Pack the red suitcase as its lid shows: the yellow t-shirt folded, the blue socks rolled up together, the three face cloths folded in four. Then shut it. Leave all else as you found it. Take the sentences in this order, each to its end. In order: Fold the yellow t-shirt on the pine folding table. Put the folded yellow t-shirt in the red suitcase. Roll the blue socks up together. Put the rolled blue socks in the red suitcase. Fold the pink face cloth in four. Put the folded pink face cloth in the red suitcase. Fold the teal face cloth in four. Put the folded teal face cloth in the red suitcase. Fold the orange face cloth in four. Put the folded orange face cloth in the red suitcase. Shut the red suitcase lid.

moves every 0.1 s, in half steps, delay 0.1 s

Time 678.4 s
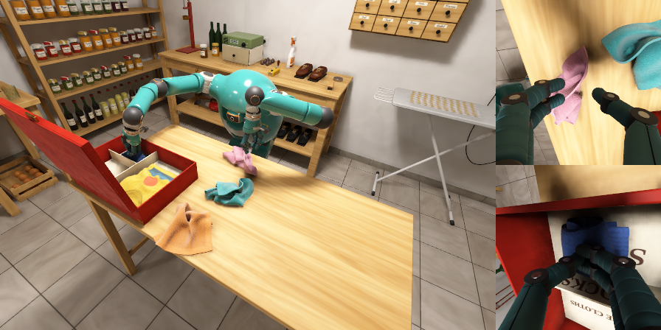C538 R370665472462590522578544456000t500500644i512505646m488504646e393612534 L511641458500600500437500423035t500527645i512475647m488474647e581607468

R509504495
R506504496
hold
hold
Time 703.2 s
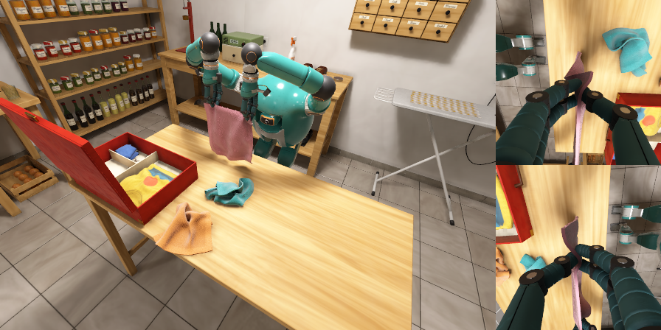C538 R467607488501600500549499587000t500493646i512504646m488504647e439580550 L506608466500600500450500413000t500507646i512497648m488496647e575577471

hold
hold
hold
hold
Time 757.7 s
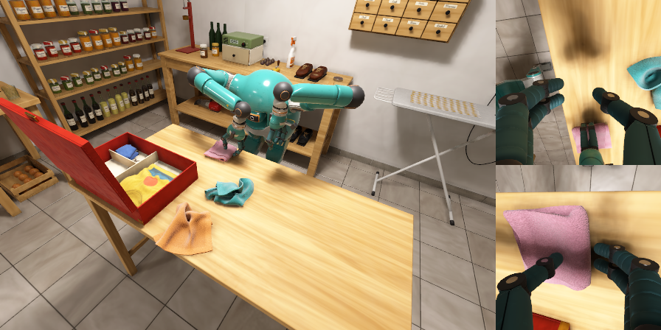C538 R486669489478597510588525460040t500471646i512528647m488528647e444595529 L537638464500600500437500423037t500527646i512473646m488474647e609588479

R500512500
R500506500
hold
hold
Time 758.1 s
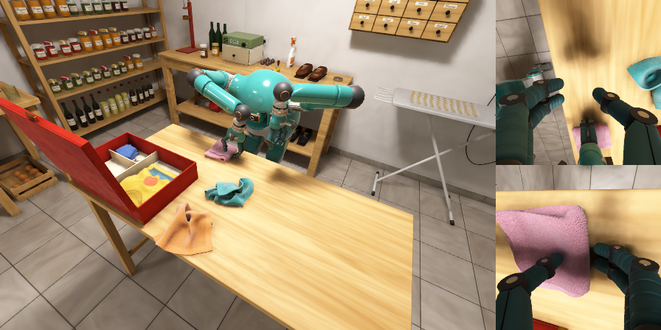C538 R487671489478597510588524460040t500471646i512528647m488528647e444596529 L537638464500600500437500423037t500527646i512473646m488474647e609588479

R498502499502500501500t500505500i500495500m500496500
R497504501m500495500
R497504501503500504500t500505500i500495500m500495500
R495502502502500505500t500506500i500495500m500495500
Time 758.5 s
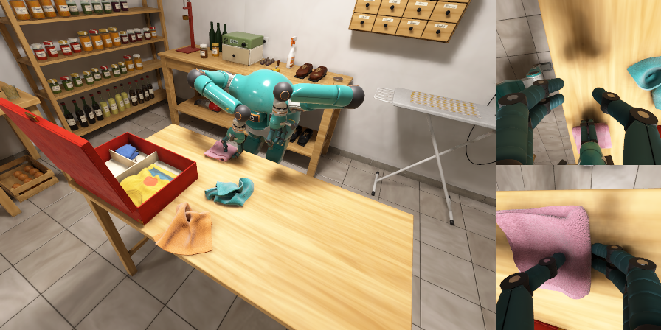C538 R486672489477597511588525460032t500475646i512524647m488524647e444596529 L537638464500600500437500423037t500527646i512473646m488474647e609588479

R495500502503500508500t500506500i500495500m500495500
R496500503503500508500t500506500i500495500m500495500
R497502501505500509500t500506500i500494500m500495500
R495502502504500511500t500506500i500494500m500495500
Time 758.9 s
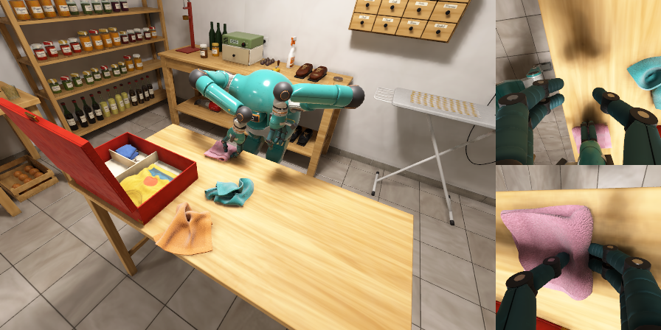C538 R485672490472595513586531461022t500480646i512520647m488520647e446596528 L537638464500600500437500423037t500527646i512473646m488474647e609588479

R495500502506500511500t500507499i500494499m500494499
R496500503506500511500t500508499i500493499m500494499
R496502503507500514500t500503499i500493499m500494499
R496502503507500514500m500494500
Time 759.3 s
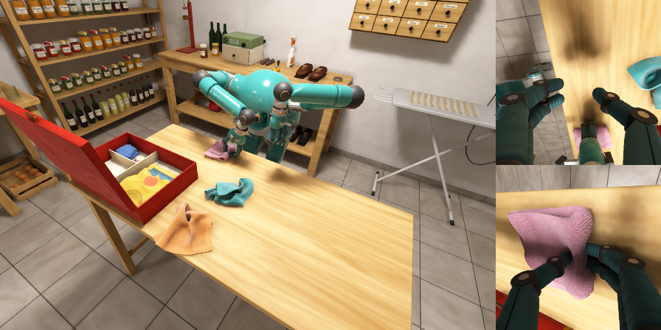C538 R484672490464592517583540462014t500485647i512515647m488516647e450596527 L537638464500600500437500423037t500527646i512473646m488474647e609588479

R497502501507500514500i500494500m500494500e531496495
R497500501505500513500i500494500m500494500
R498500499503500508500i500493499m500493499
Ri500493499m500493499
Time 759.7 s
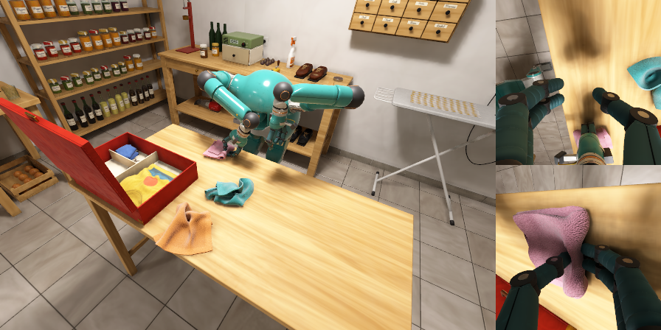C538 R483672491455587521579550464011t500483647i512510648m488511648e456596525 L537638464500600500437500423037t500527646i512473646m488474647e609588479

Ri500493499m500493499
Ri500493499m500493499
Ri500492499m500492499
Ri500495499m500494499
Rt500515494i500489495m500489495
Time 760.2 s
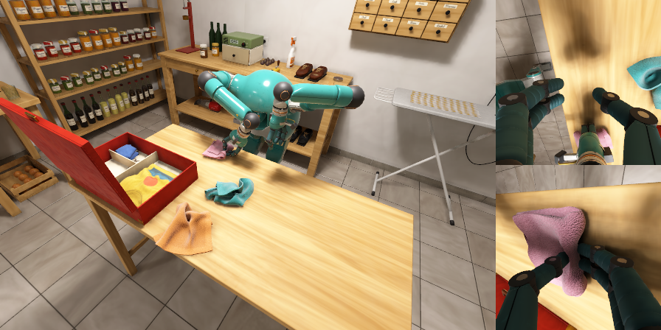C538 R483672491454586521579550464009t500480647i512506648m488507648e457597525 L537638464500600500437500423037t500527646i512473646m488474647e609588479

Rt500526488i500481490m500482490
Rt500533483i500476486m500477486
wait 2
Rt500530484
R499496502
R494486504501500503500
R491472505
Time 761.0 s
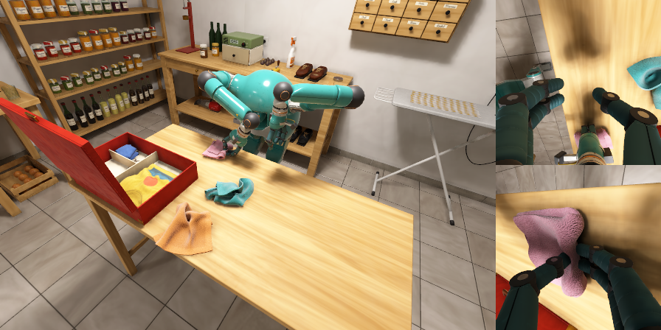C538 R483671491454586521579550464005t500483646i512504647m488506647e457596525 L537638464500600500437500423037t500527646i512473646m488474647e609588479

R488458508501500503500m500477487
R485450508503500504500
R484446506503502504500
R483446503501504503500
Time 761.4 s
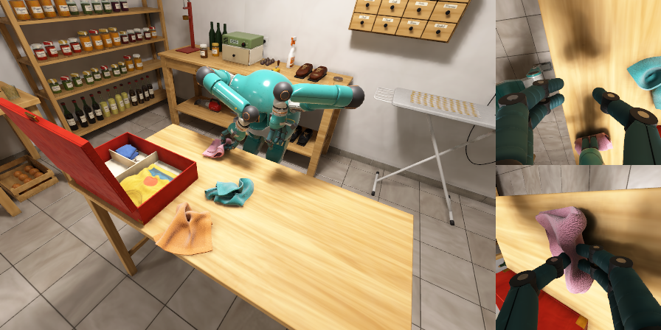C538 R480662492452585522577553465005t500483646i512504647m488506647e455592527 L537638464500600500437500423037t500527646i512473646m488474647e609588479

R483446503501504503500
R481448502e495470515
R480450500502502501500
R478450499500504500500
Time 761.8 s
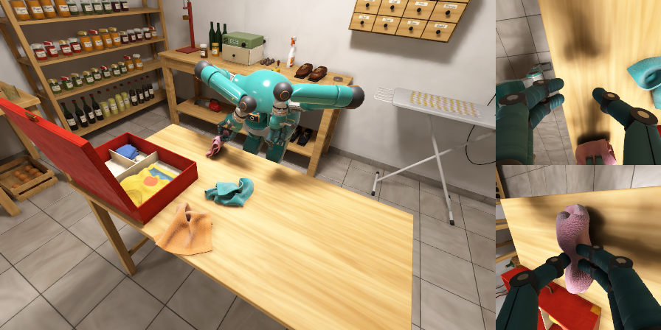C538 R476650493452584524576554463005t500483646i512504647m488506647e453586530 L537638464500600500437500423037t500527646i512473646m488474647e609588479

R474452499
R469452496498502499500
R466452493499504497500
R465454490499504497500
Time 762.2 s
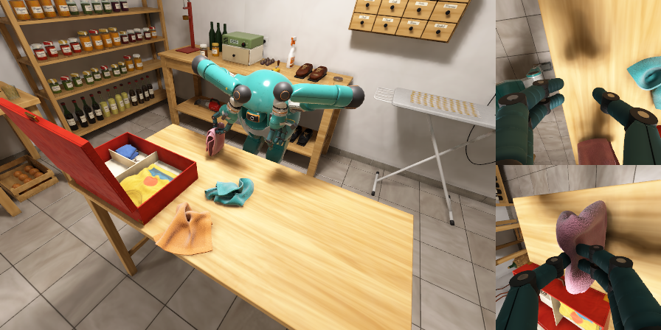C538 R469639492453585524575553461005t500483646i512504647m488506647e449581534 L537638464500600500437500423037t500527646i512473646m488474647e609588479

R461458489499502497500
R459460490498502499500e486484516
R457464489498504499500e487484518
R457470489499504497500
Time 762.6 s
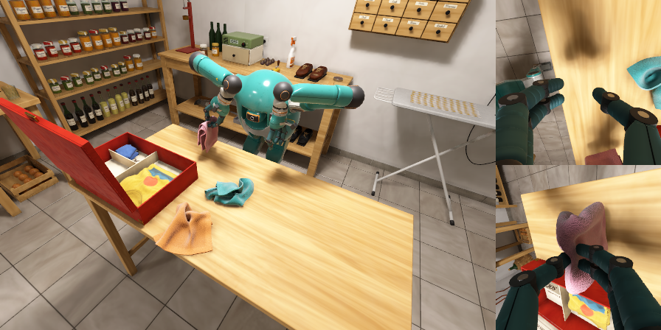C538 R462631490455586524575551459005t500483646i512504647m488506647e446579537 L537638464500600500437500422037t500527646i512473646m488474647e609588479

R456476491497502496500
R455478492497500496500
R452480493497500496500
R450482494497500496500
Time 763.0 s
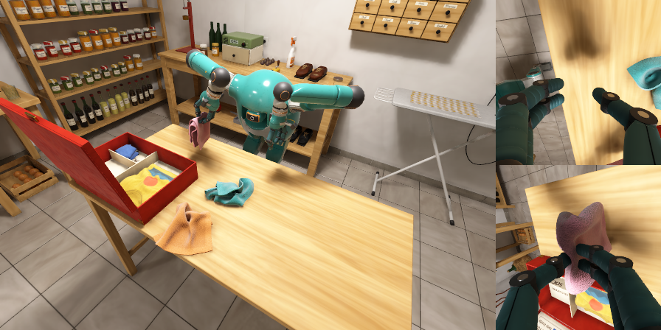C538 R452626488458588524576548457005t500483646i512504647m488506647e442578539 L537638464500600500437500423037t500527646i512473646m488474647e609588479

R446484493495500496500
R446486493496500494500
R443490494
R445492494497500496500e481500513
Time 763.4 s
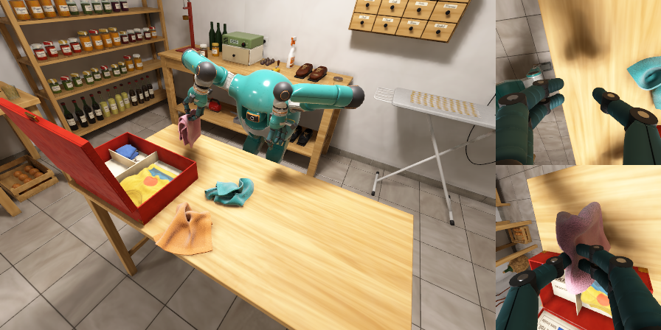C538 R439622486461590522578544456004t500484646i512504647m488506648e435578543 L537638464500600500437500423037t500527646i512473646m488474647e609588479

R456494495e486498511
R470496497498500499500
R485500500
hold
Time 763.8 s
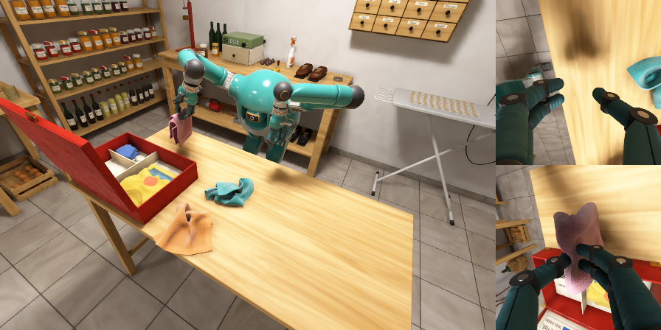C538 R432622486463590521579543456004t500484646i512504647m488506648e433578544 L537638464500600500437500422037t500527646i512473646m488474647e609588479

hold
hold
hold
hold
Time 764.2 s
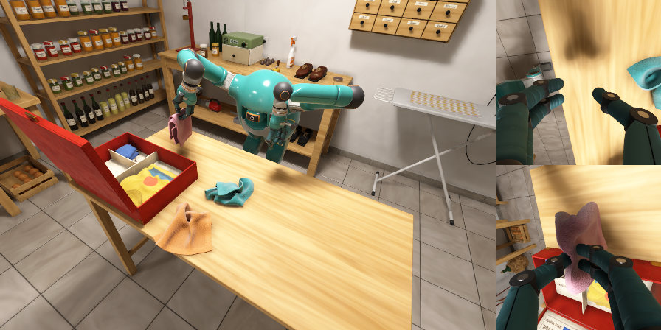C538 R432622486462590521579543456004t500484646i512504647m488506648e433578545 L537638464500600500437500422037t500527646i512473646m488474647e609588479

R501500498499500497500
hold
hold
hold
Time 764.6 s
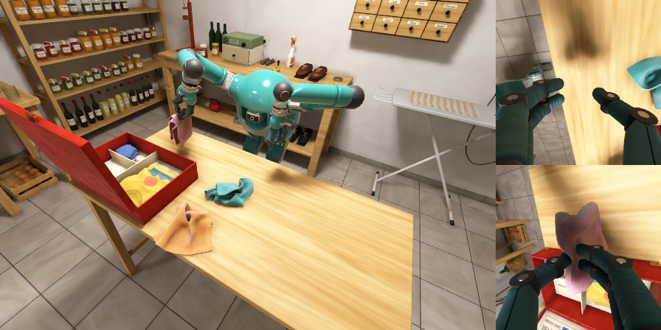C538 R432622485463591520579542456004t500484646i512504647m488506648e432578545 L537638464500600500437500423037t500527646i512473646m488474647e609588479

hold
hold
hold
hold
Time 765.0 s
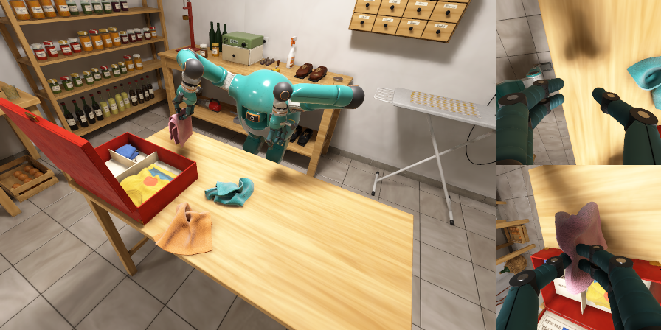C538 R432622485463591520579542455004t500484646i512504647m488506648e432578545 L537638464500600500437500423037t500527646i512473646m488474647e609588479

hold
hold
hold
hold
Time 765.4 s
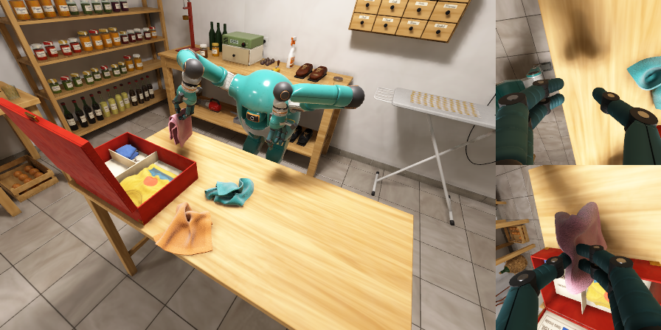C538 R432622485463591520579542455004t500484646i512504647m488506648e432578545 L537638464500600500437500423037t500527646i512473646m488474647e609588479

hold
hold
hold
hold
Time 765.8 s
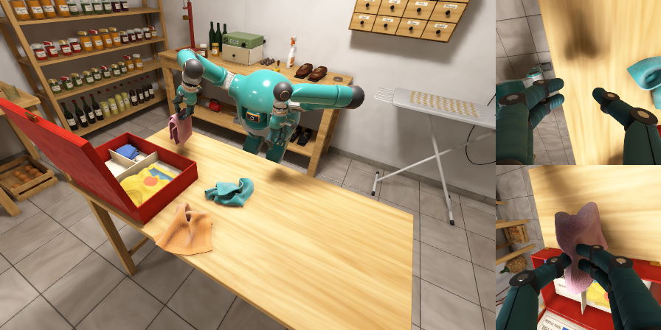C538 R432622485463591520579542455004t500484646i512504647m488506648e432578545 L537638464500600500437500423037t500527646i512473646m488474647e609588479

hold
R490492498499500502500
R477484494496500503500
R467478491494502504500
R460474490492502503500
R465478490493500501500
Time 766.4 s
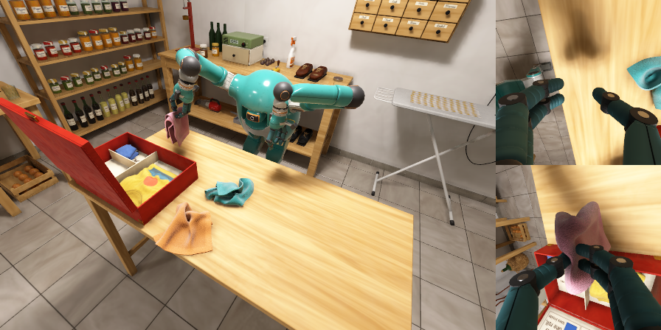C538 R428619484462591519578542454004t500484646i512504647m488506648e432578545 L537638464500600500437500423037t500527646i512473646m488474647e609588479

R475484493495500502500
R488492497
hold
hold
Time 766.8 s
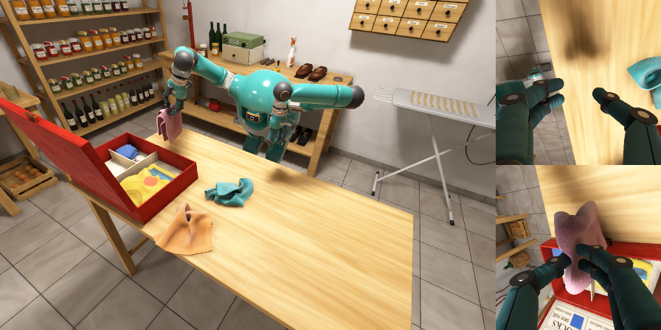C538 R422615483461591515578541452004t500484646i512504647m488506648e432577546 L537638464500600500437500423037t500527646i512473646m488474647e609588479

R500500500
hold
B501500500
B507497500
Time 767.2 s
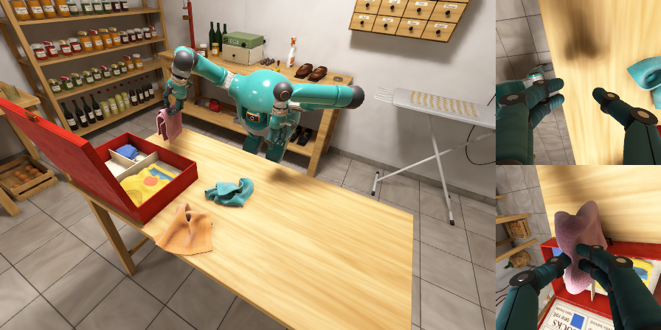C538 R422615483461591515578541452004t500484646i512504647m488506648e432577546 L537638464500600500437500423037t500527646i512473646m488474647e609588479

B518490500
B532483500
B543478499
B550475499
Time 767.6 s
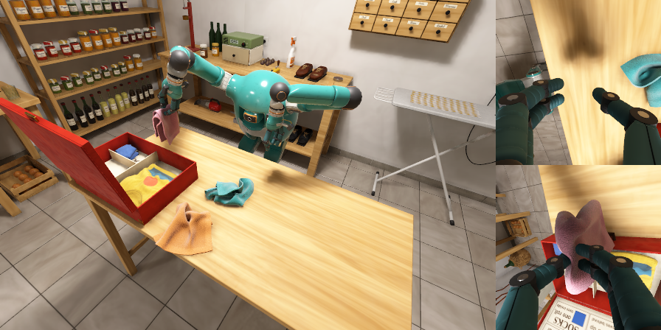C538 R416615479460591515577542452004t500484646i512504647m488506648e425577541 L531638460499600500437500422037t500527646i512473646m488474647e603588475

B553473499
B552474499
B547476499
B538480500
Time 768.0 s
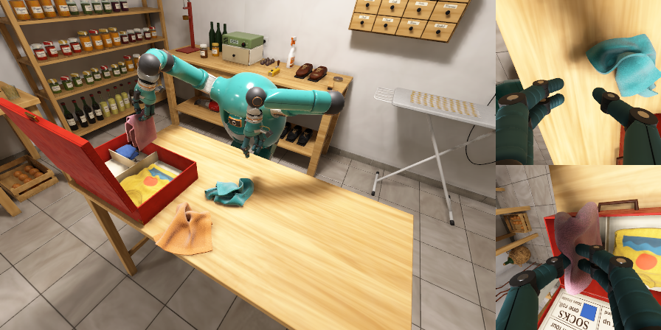C538 R394615465461591516577541452004t500484646i512504647m488506648e404577528 L509638446500600500437500423037t500527646i512473646m488474647e581588461

B527486500
B514493500
hold
hold
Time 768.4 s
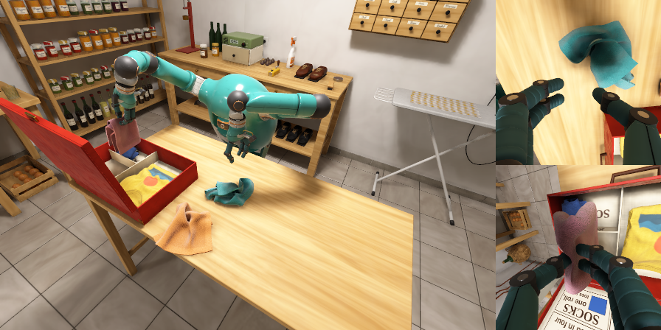C538 R381616457461591516578541452004t500484646i512504647m488506648e392577520 L496638438500600501436501423037t500527646i512473646m488474647e569588453

hold
hold
hold
hold
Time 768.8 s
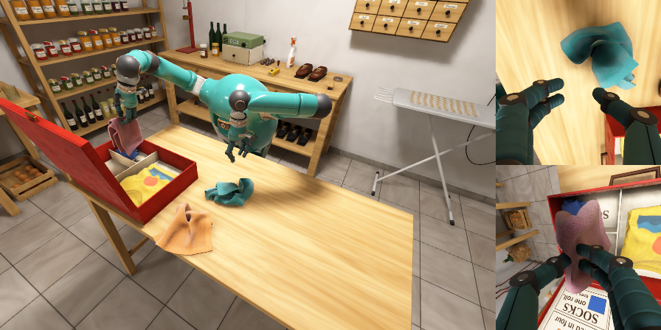C538 R383615457461591516577541452004t500484646i512504647m488506648e393577520 L497638438500600500437500423037t500527646i512473646m488474647e570588454

hold
hold
hold
hold
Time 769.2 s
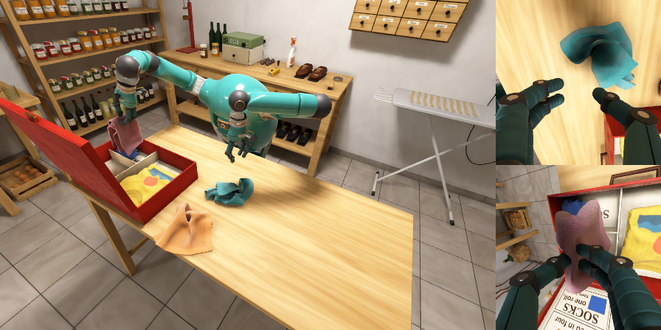C538 R382615457461591516577542452004t500484646i512504647m488506648e393577520 L497638438500600500437500423037t500527646i512473646m488474647e570588453

hold
hold
hold
hold
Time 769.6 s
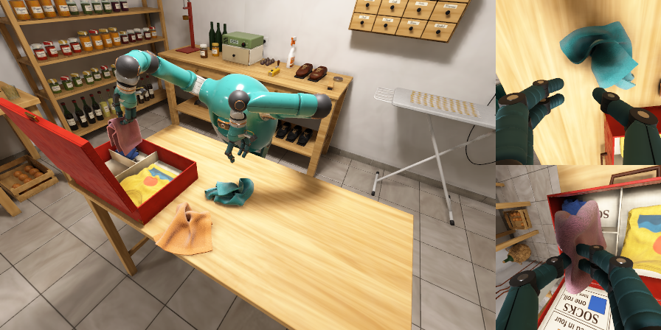C538 R382615457461591516577542452004t500484646i512504647m488506648e393577520 L497638438500600500437500423037t500527646i512473646m488474647e570588453

hold
hold
hold
hold
